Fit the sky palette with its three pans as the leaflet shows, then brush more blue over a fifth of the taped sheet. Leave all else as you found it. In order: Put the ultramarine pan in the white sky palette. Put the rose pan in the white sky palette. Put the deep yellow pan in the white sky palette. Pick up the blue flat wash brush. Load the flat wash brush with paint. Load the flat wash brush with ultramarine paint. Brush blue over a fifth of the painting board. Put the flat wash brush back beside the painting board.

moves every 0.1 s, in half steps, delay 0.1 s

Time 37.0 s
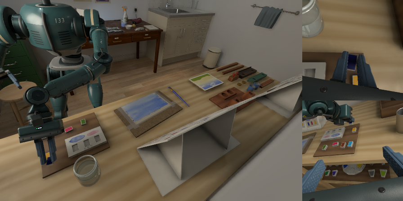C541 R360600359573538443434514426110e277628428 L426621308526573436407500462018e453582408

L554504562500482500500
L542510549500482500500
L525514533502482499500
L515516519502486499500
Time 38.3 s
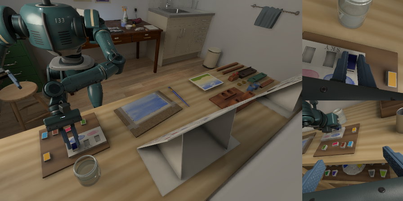C541 R360600359573538442434514426110e277628428 L437626321537573443416500446018e461586413

L500510500
L500508500
L500508500
hold
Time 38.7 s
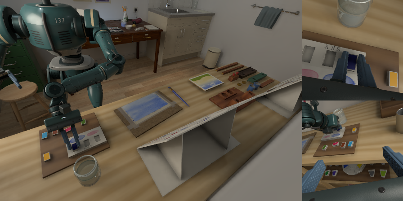C541 R360600359573538442434514426110e277628428 L437627321537573442416500446018e461587413

hold
hold
hold
L500500500500500500510
hold
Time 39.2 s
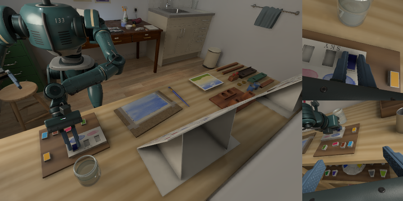C541 R360600359573538442434514426110e277628428 L437627321537573443416500446018e461587413

hold
hold
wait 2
L500486500
L500472500500502500500
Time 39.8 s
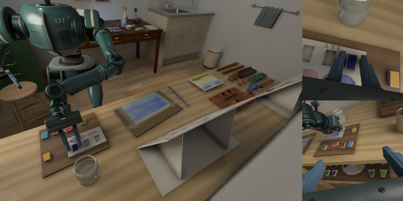C541 R360600359573538442434514426110e277628428 L437627321537573443416500446028e461587413

L499470502500510500500
L495480505500520500500
L490486509500530500500
L487490514501534502500
